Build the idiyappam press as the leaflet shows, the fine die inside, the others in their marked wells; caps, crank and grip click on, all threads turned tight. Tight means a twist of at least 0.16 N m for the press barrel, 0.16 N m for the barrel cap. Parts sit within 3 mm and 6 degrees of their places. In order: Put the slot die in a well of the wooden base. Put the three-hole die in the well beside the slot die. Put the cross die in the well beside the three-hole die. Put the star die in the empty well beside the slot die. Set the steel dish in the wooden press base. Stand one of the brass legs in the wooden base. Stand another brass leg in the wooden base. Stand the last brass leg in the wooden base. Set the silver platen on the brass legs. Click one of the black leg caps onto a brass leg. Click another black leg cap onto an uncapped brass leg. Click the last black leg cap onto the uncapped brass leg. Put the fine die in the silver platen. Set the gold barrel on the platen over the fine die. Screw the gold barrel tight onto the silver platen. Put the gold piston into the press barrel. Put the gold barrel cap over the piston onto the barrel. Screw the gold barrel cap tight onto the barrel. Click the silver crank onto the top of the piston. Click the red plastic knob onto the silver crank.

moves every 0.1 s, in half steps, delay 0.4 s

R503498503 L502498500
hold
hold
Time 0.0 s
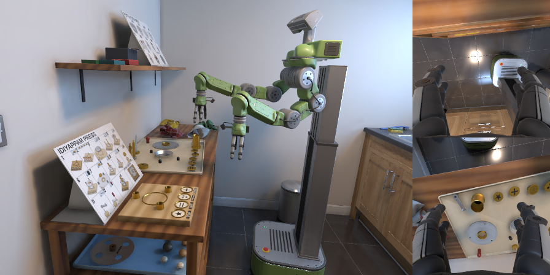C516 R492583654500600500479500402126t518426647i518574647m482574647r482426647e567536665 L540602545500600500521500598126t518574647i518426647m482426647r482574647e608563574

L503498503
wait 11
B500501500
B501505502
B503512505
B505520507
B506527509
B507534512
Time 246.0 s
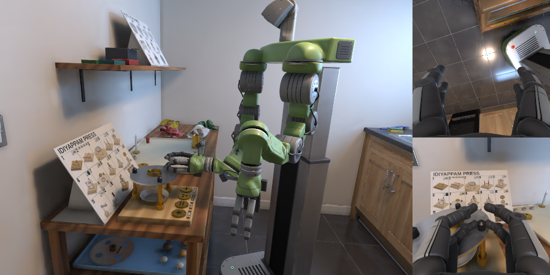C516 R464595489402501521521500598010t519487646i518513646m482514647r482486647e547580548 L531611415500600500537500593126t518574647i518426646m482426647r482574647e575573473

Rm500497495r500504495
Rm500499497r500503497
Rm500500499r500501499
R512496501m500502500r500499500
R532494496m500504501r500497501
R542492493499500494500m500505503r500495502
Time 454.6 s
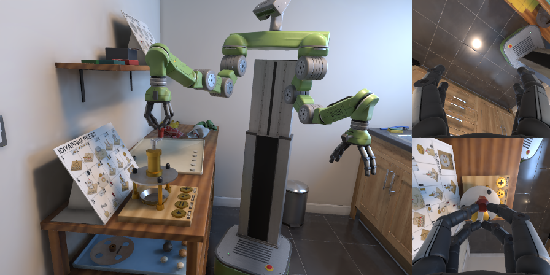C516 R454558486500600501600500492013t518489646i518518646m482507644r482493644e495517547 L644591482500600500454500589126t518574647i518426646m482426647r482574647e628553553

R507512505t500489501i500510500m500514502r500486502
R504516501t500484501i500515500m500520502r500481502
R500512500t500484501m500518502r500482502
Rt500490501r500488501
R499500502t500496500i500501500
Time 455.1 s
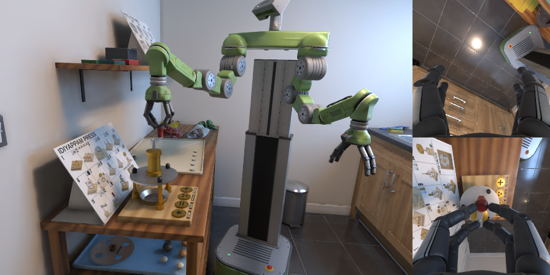C516 R454558486500600500600500493021t518484645i518521646m482512644r482488645e495516548 L644591481500600500454500589126t518574647i518426646m482426647r482574647e628553553

Ri500498501m500503500
R502498505t500503500m500497500r500504500
Rt500509500i500493500m500491500r500510500
Rt500512500i500488500m500488500r500512500
Rt500512500i500488500m500488500r500512500
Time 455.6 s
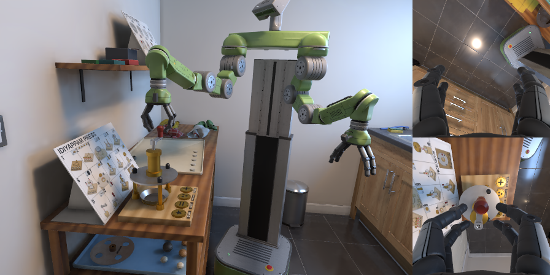C516 R454560485500600500600500492051t518468647i518534646m482531647r482469647e495518548 L643591481500600500454500589126t518574647i518426646m482426647r482574647e628553553

Rt500505500i500488500m500495500r500506500
Rt500505500i500495500m500495500r500505500
Rt500501499i500499499m500498499r500502499
Rt500511496i500488495m500487495r500513495
Rt500518492i500475489m500476489r500524489
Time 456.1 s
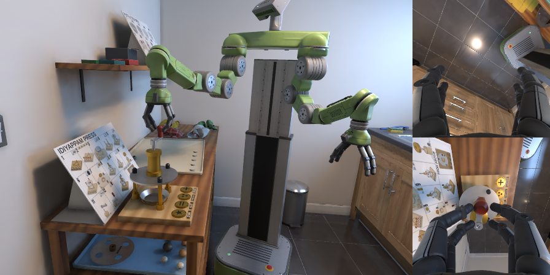C516 R454560486500600500600500492029t518479647i518524647m482521647r482479647e495518548 L644591481500600500454500589126t518574647i518426646m482426647r482574647e628553553

Rt500523489i500467484m500471484r500529484
Rt500522490m500479489r500521489
R496498505i500469485r500518490
R492498505t500521491i500470486m500483492r500517491
R488496504m500484492r500516491
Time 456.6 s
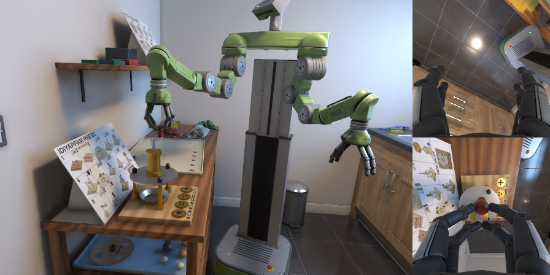C516 R454560486500600500600500493021t518483646i518520646m482506642r482495642e495518548 L644591481500600500454500589126t518574647i518426646m482426647r482574647e628553553

R488498504t500519492i500471487m500485492r500515492
R492498503t500518492i500473488m500486493r500514493
Rt501517493i500475489m500488494r500512494
Rt501516494i500476491m500489495r500511495
Ri500477491m500490495
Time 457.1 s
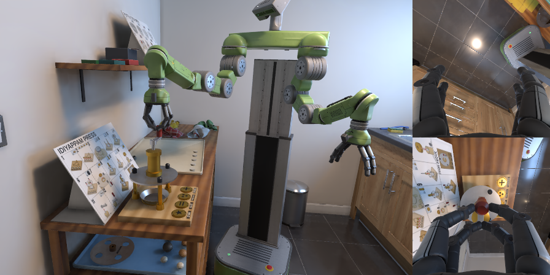C516 R453560486500600500600500493020t518483646i518520646m482506642r482495642e494518548 L644591481500600500454500589126t518574647i518426646m482426647r482574647e628553553

Rt500515494i500478491r500510495
Rt500514494i500479492m500492496r500508496
Rt500512495i500481493m500494497r500506497
Rt500511496i500482494m500495498r500505498
Ri500483494m500496498
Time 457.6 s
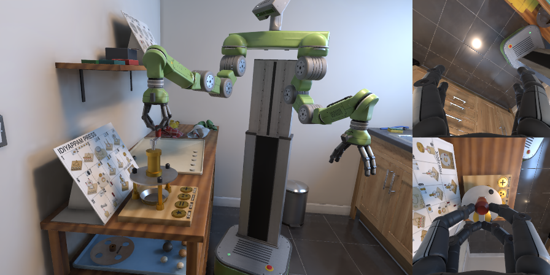C516 R452560486500600500600500493021t518483646i518520646m482506642r482495643e494518548 L644591481500600500454500589126t518574647i518426646m482426647r482574647e628553553

Rt500509497i500486496m500496499r500504499
Rt500504499i500495499m500498500r500502500
R501496503t500499500i500501500m500500499r500500499
Rm500501500r500499500
R500492504t500498499i500501499m500502499r500498499
R499478508t500498500i500502500m500502500r500498500
R499462515t500495500i500505500m500507501r500493501
R493454540t500490500i500510500m500517503r500483503
R489456568t500485500i500514500m500523503r500477503
